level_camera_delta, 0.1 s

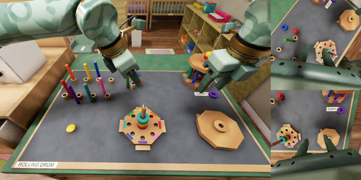R 226 250 251, -3 99 14, 98 0 21, 51. L 0 254 295, 39 91 16, 38 -1 -92, 44. Base. Head 0 46. Camera 439, 0 73 69, 100 0 0

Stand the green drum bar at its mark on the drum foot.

R500500500 L486511550495486510500 B500500500
